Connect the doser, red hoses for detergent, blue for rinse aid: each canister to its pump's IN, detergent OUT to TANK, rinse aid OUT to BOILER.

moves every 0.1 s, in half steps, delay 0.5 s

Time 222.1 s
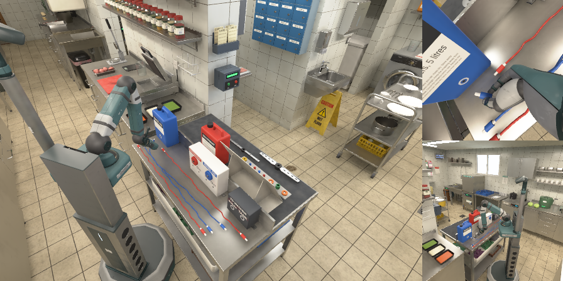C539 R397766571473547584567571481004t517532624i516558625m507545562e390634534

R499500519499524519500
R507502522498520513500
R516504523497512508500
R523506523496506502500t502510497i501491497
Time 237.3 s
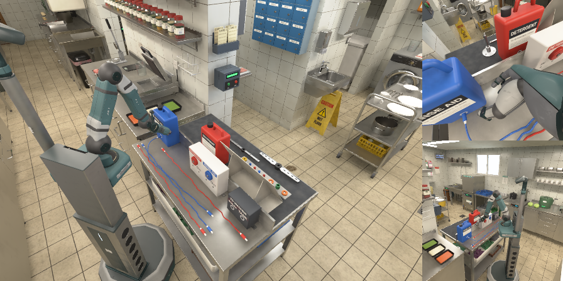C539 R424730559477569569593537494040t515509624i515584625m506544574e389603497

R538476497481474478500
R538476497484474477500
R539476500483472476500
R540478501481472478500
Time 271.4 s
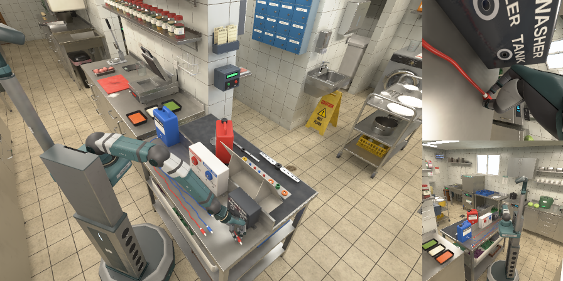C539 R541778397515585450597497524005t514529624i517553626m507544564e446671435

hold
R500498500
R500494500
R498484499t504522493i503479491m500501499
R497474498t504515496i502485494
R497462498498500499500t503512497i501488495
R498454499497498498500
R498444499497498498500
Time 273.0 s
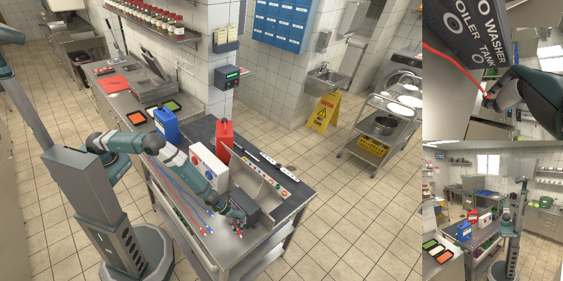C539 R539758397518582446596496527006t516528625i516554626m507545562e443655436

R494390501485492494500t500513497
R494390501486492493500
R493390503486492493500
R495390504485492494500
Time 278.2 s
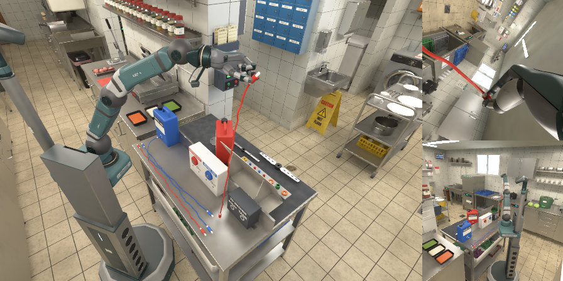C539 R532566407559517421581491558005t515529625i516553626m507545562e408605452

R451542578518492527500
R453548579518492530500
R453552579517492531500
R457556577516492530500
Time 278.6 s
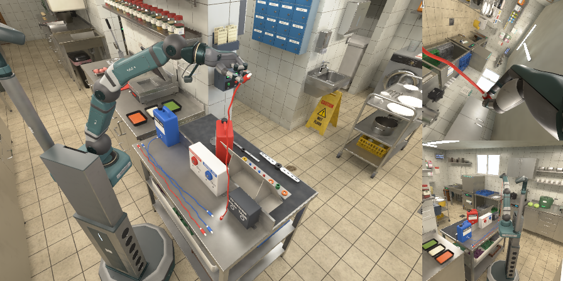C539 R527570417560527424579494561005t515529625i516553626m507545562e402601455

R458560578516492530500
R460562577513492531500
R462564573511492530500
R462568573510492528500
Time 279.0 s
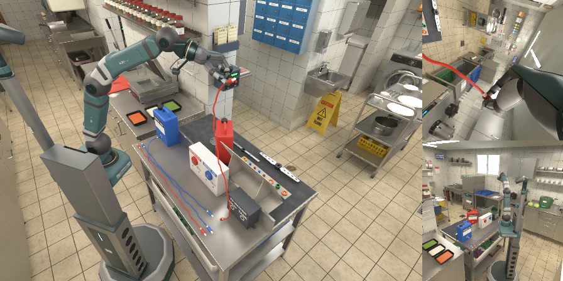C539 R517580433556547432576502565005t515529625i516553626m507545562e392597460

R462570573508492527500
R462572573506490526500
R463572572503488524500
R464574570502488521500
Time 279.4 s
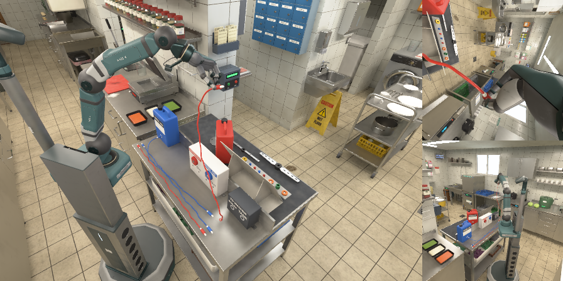C539 R507593448548564440571511569005t515529625i516553626m507545562e386595463

R463574572501488520500
R462574573500486517500
R462574573499484516500
R462576573498484513500
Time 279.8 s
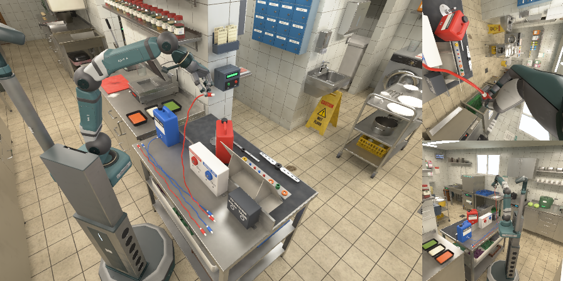C539 R499608463539575447563520575005t515529625i516553626m507545562e381594465

R462576573499482512500
R460576572498482511500
R460576572499480509500
R460576572497480508500
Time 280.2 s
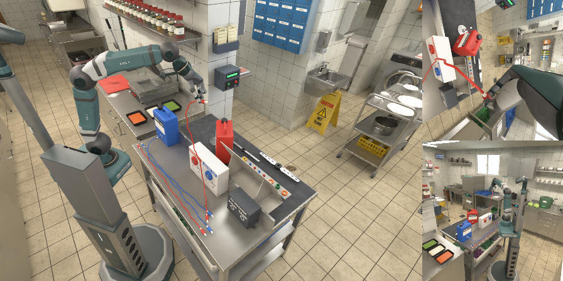C539 R492624477534580450553528580005t515529625i516553626m507545562e377594466

R460574569498480506500
R461570568498480506500
R463566564498482506500
R466560559498482506500
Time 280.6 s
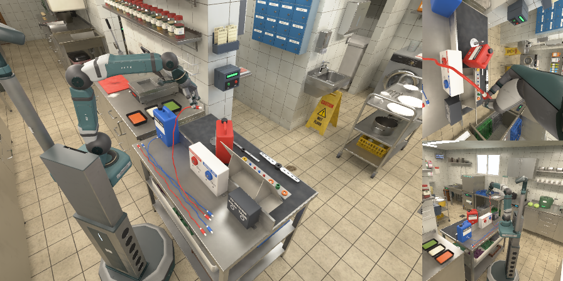C539 R484640491534582453540533586005t515529625i516553626m507545562e373593466

R471554553498484503500
R475542543498488503500
R479534534499490502500t502522493i504479491
R486522524499494502500t501515496i502485495
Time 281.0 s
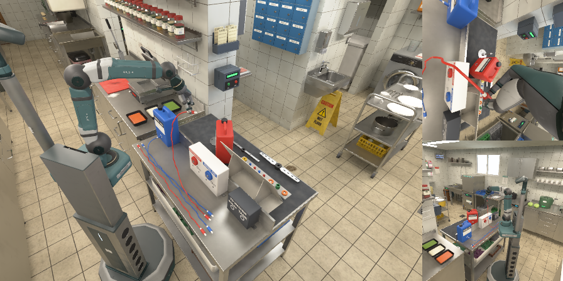C539 R476655504537582456526536589005t515529625i516553626m507545562e371593467

R490514515499496502500t501512497i502488496
R494506508
hold
hold
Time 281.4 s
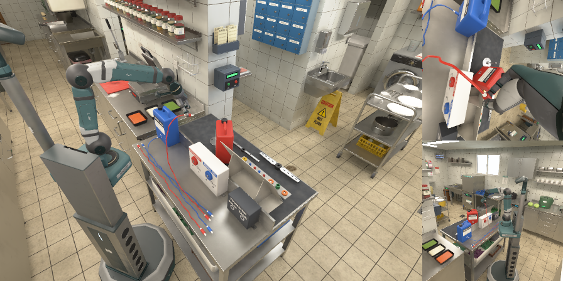C539 R471666513539582458516539591005t515529625i516553626m507545562e373593468

hold
hold
hold
hold
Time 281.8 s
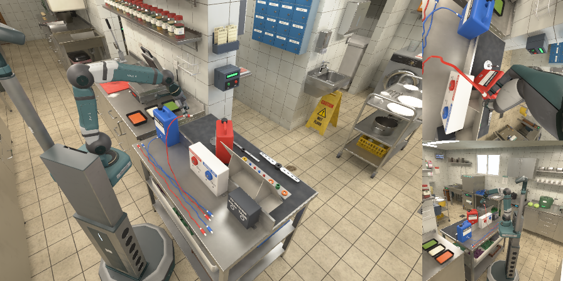C539 R470669516540582459513539591006t515529625i516554626m507545562e373593469

hold
hold
hold
hold
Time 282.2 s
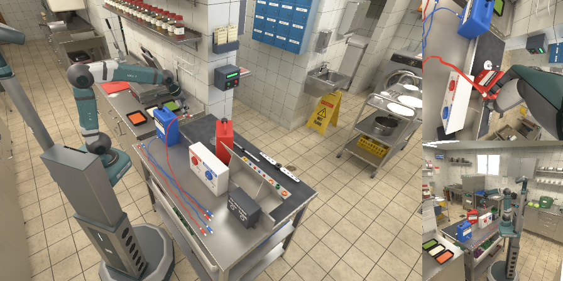C539 R470669516540582459513539591006t515529625i516554626m507545562e373593469

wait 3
R502510508
R504524519502498501500
R507544532502496501500
R509558543501496503500
R511568551501494503500
R511574554502494501500
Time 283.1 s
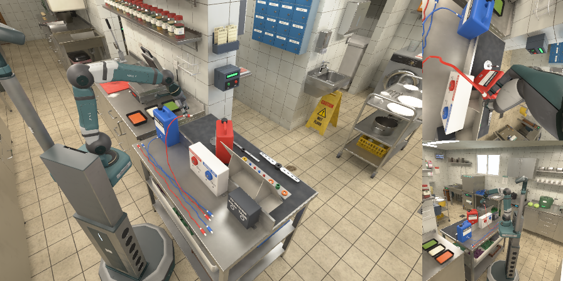C539 R470669516540582459513539591006t515529625i516554626m507545562e373593469

R512578557502494501500t501515496i503485495
R512576557502496501500t501517495i503482493
R515576556502496501500t501520494i503480492
R519576554502498501500t502522493i503479491
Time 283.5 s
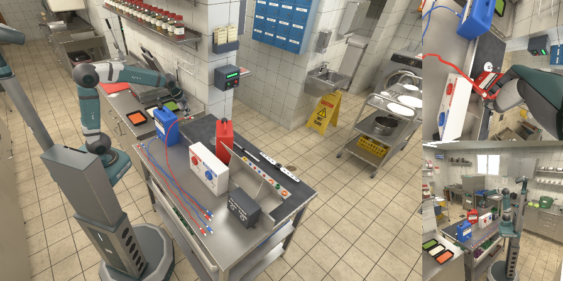C539 R471677522540583460511539592006t515529625i516554626m507545562e379594472

R523576552501498503500t502524492i504476490
R527576550t503525492i503475489
R532576546502500501500
R535576544502502501500t504525491
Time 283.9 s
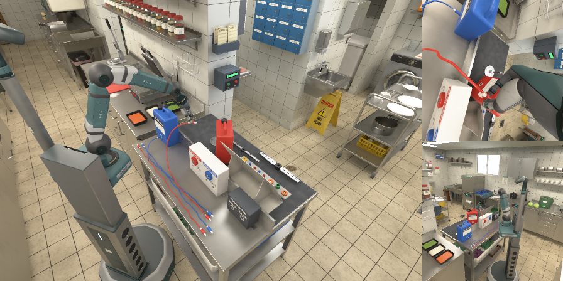C539 R474693533540583462507538592006t515529625i517554626m507545562e389598481

R539574542501502503500
R539572539501502503500
R538564533502504501500
R536558529502504501500
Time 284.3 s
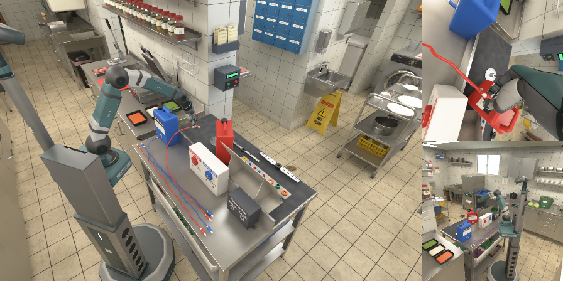C539 R479709543539584463505538592005t513529625i517553626m507545562e401605491

R532548524
R527540521500502500500
R518528512t505522493i504480491
R512518508t504515496i502486495
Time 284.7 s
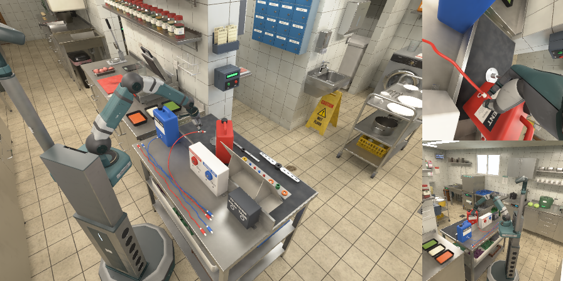C539 R487724552536585462506539592005t514529625i516553626m507545562e413617501

R505508503500500500500t503513497i502489496
R501502503i502488496
hold
hold
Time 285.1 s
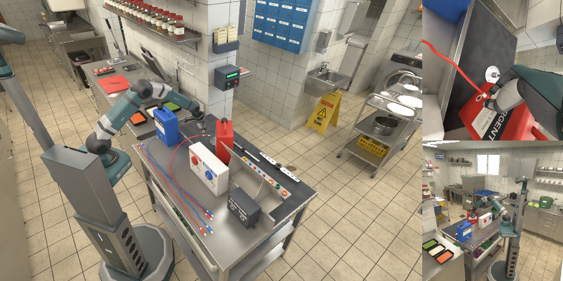C539 R494735557535586462508538592005t514529624i516553626m507545562e420627506

hold
hold
R500524500
R498548499498498499500
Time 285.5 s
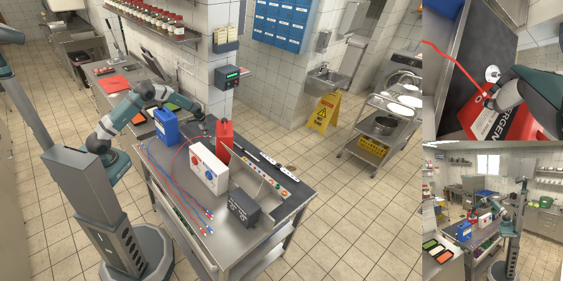C539 R496738558534586461508538592006t516529625i516554626m507545562e422630507

R498566499498496499500t500512497i502486495
R498568499498494499500
R501570498
R504566498498496499500
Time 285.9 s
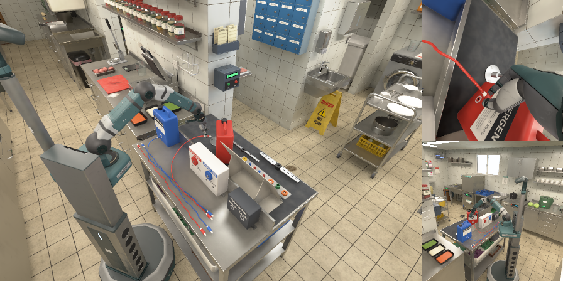C539 R496738558534586462508538592006t516529625i516555627m507545562e422630507

R508558498498496499500
R514548500
R517536500
R517526500
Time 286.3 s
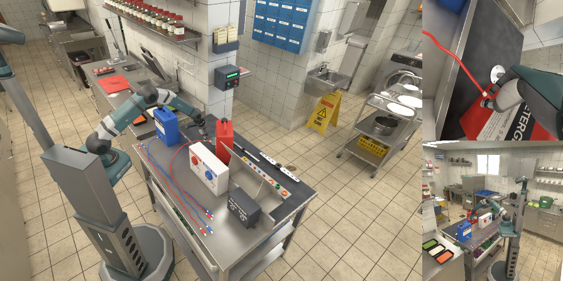C539 R496749558536585462506539592006t515529625i516554626m507545562e425636510

R513514499
hold
hold
R500500500500498500500
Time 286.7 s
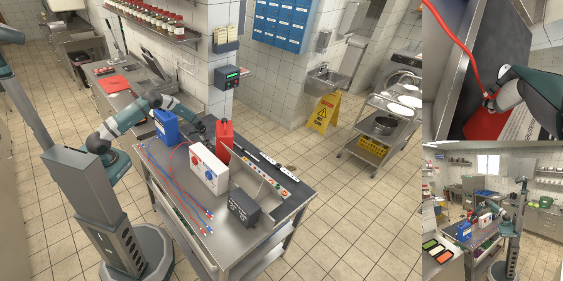C539 R498762557537584461504540591006t515529625i516554626m507545562e429645512

R500500500
R500500500500500500500
hold
hold
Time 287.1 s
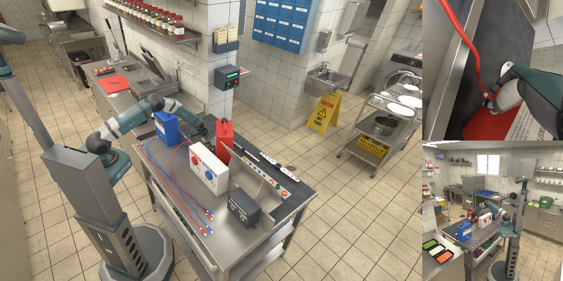C539 R500765557537584461504540591006t515529625i516554626m507545562e430649512

R504500498504496491500
R505502496510494482500t501514496i503485495
R505504496512494479500
R504502498510494482500
R504502498505496489500t501515496
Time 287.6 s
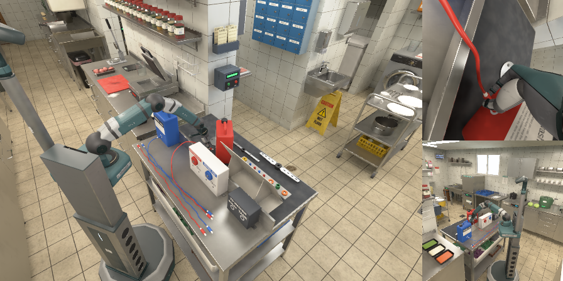C539 R500765557537584461504540591006t515529625i516554626m507545562e430649513

hold
hold
hold
hold
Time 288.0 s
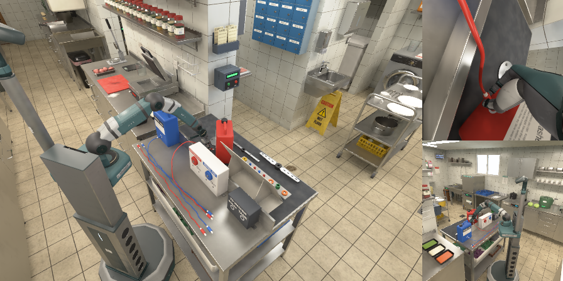C539 R501766557547582467505535593006t515529625i517554626m507545562e430647512

R502500501505502496500
R502500504508502491500t503515496
R501500503510502490500
R502500501508502491500
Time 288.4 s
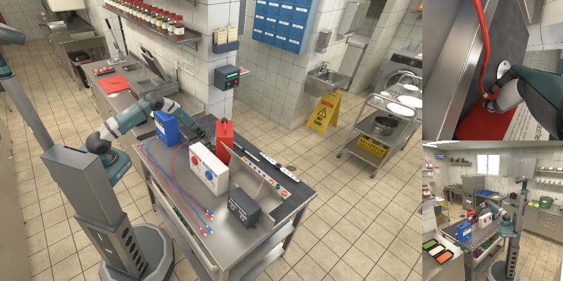C539 R502766557551580469505533594006t514528625i518553626m507545562e430646512

R504500501
R509500501
R510500500
R510500500t504516496
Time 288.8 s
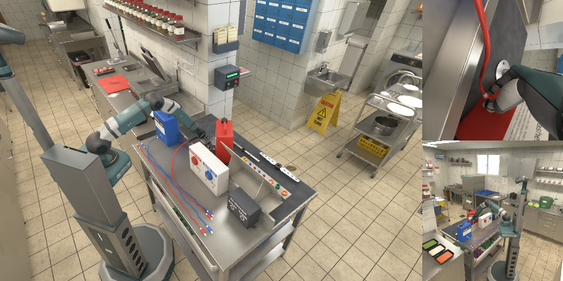C539 R502766557553580471507530595006t514528625i518553626m507545562e430646511

R510500500498500499500
R514500500t503519495i501484494
R517502500t503521493i502482492
R517500500t502524492i502479491
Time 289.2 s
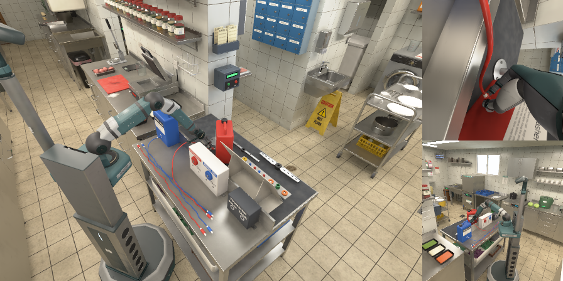C539 R503766558556579473509526596006t514528625i518553626m507545562e430646511

R514502500t501526491i505477490
R516500499t500527490i505474488
Rt499527490i506472487
hold
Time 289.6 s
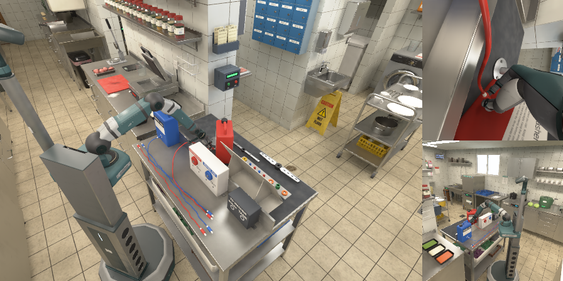C539 R504766558556578473509527596006t517528625i518553626m507545562e430647511

R508500498t498527490
R506500499
R506500499
hold
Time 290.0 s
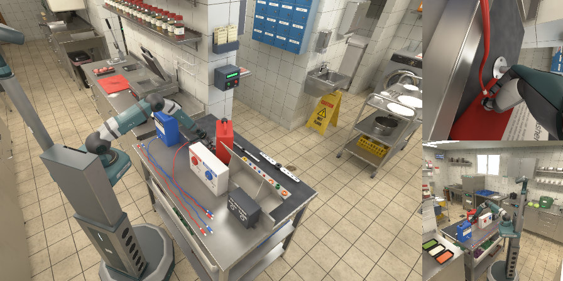C539 R506766558556578472509528596005t519530624i516554626m507545562e431648511

hold
R508498496t498527490i506471486
R508498491
R511496491
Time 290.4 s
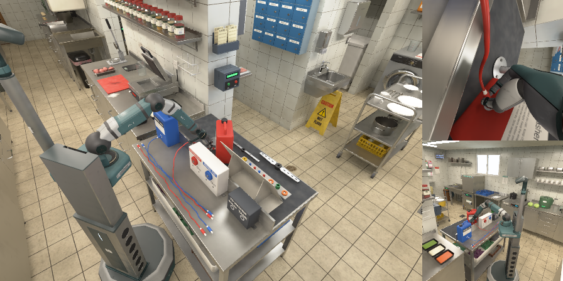C539 R506766558556578473509527596005t519530624i516554626m507545562e431648511

R511498491500502500500
R512498494
hold
R508498496
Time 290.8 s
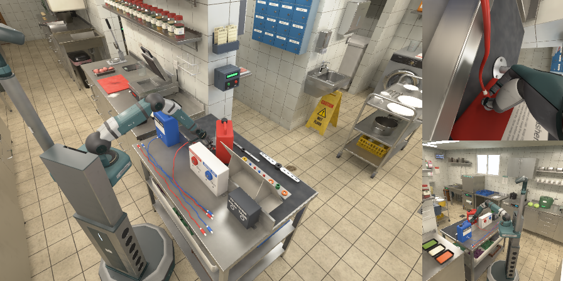C539 R506766558556578473509527596005t518530624i516554626m507545562e431648511

R505498496
hold
hold
R501500498500500500500
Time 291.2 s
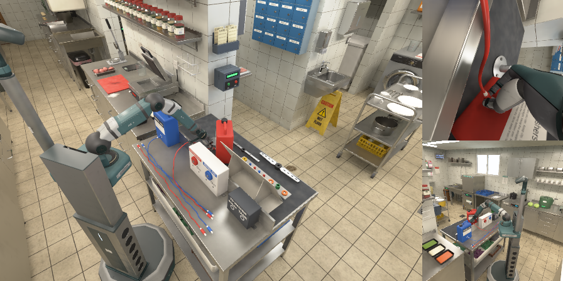C539 R506765557556578472509527596005t515530624i516554626m507545562e431647511

hold
hold
hold
R500500500
hold
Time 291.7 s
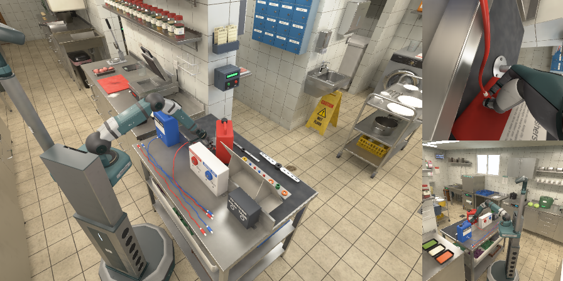C539 R506765557556578472509527596005t515530624i516554626m507545562e431647511

hold
hold
Rt501519494i504479491
Rt500506499i501494498
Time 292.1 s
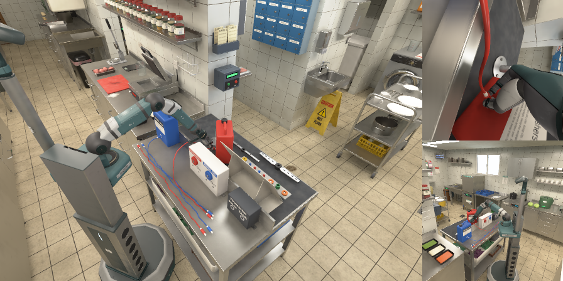C539 R506765557555578472509527596005t514530624i516554626m507545562e431647511

Rt500499500i500501500
Rt500497500i499503500
Rt500495500i499506500m500500501
Rt501492499i499513498m500500502
Rt501496500m500498507
Rt501502500i500506499m500499504
R498500499499498497500t501506500m500499507
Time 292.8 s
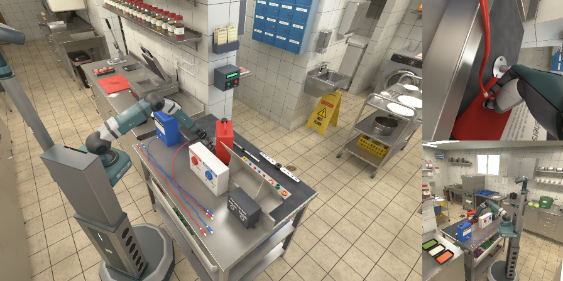C539 R506765557555578472509527596007t514528625i516556627m507545562e431647511

R487502494501490488500i500498501m499500505
R478502490499484480500t500503500m499500505
R471502490499480477500
R471502492499482477500m500500502
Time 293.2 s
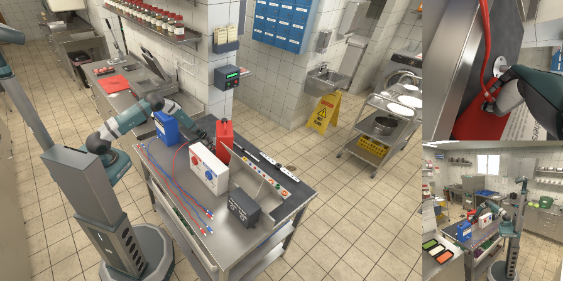C539 R506765557556578472509527596018t515522624i515567625m507544567e431647511

R482502495
hold
R501500498500500500500m500500501
hold
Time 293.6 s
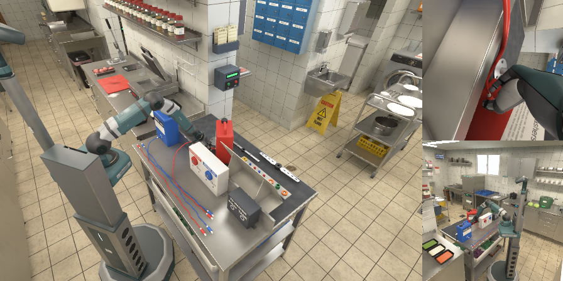C539 R503765556565573477504527596012t515528624i515567626m506543572e430646511

hold
hold
R502498501497502508500
R503498502493504517500
R503496502492506519500
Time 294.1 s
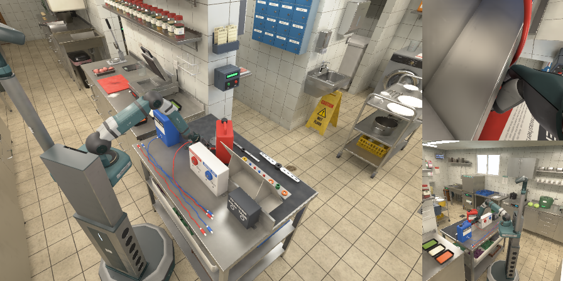C539 R500765555572567481500527596012t515528624i515566626m506543574e429644511

R502496501493506517500
R502498501495504511500
hold
R500500500
hold
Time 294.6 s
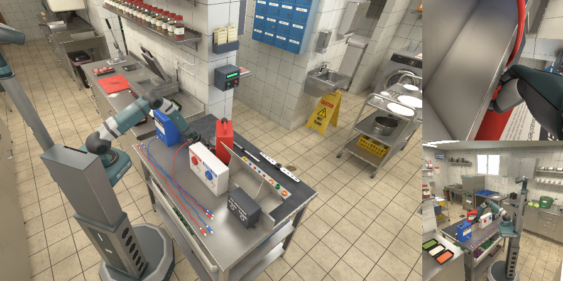C539 R500765555568570478500530596012t515528624i515566626m506543574e429644511

hold
R499498502503498492500t500505500i500493500
R497498501507496486500
R497496501507494483500t500505500i501493500
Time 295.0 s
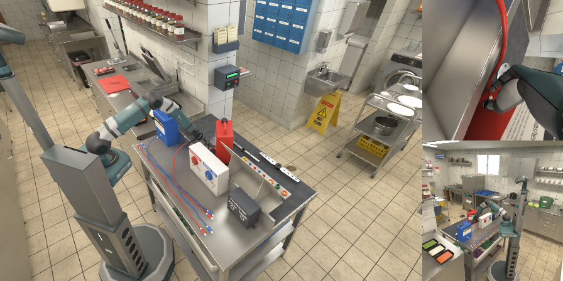C539 R501765555561575474500533594012t515528624i515566626m506543574e429644511

R497496501507494483500t500505500i501493500
Rt500505500i501493500
Rt500505500i500497499
Rt500505500i500499499
Rt500501500i501495499
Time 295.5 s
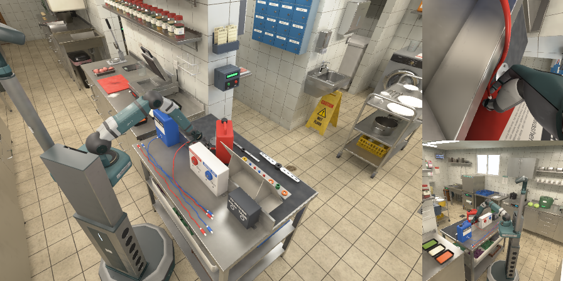C539 R500765555565572476500531595007t515531625i515562626m506543574e429643511

Rt501510496i503485495m500500498
Rt502519492i505475490m500500497
Rt503527488i506470486m500500497
R502502497i505471486m500500497
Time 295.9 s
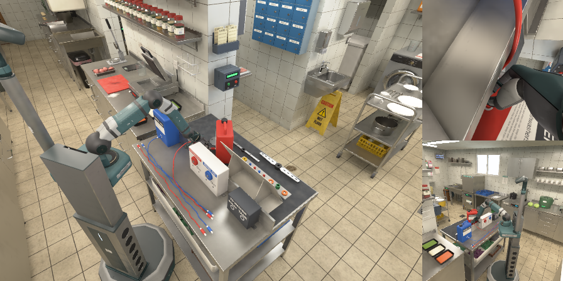C539 R500764556571568480500528596000t515536625i516556627m506543574e428643511

R508502498m500500497
R514500497498500499500m500500497
R518500498m500500497
R521500498i505471486m500500497
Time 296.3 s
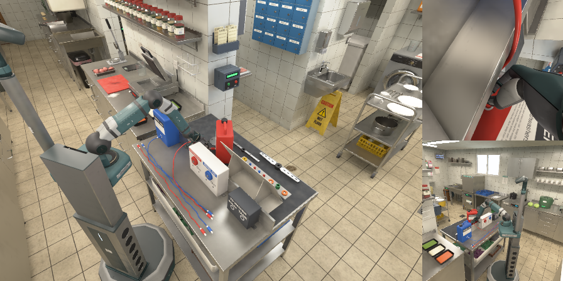C539 R500764556571568480500528596000t516537624i517554626m506543573e428643511

R526500498498500499500m500500497
R530500499m500500497
R530500499m500500497
R530502499498502499500m500501498
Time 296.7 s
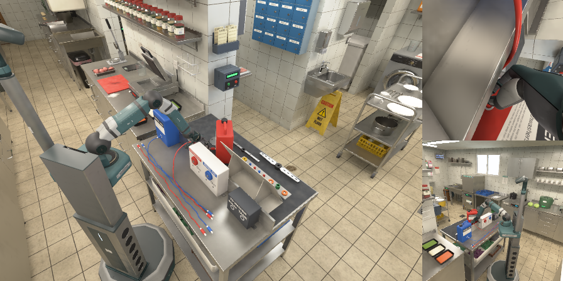C539 R501764555571568480500528596000t516537625i517553626m506543569e429644511

R522502500m500501498
hold
R511500502501500498500m500501499
hold
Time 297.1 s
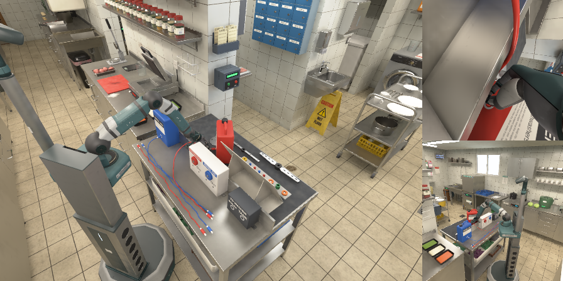C539 R502764555570568479500530595000t516536625i517553626m506544566e429644511

hold
hold
hold
R501500506500498500500
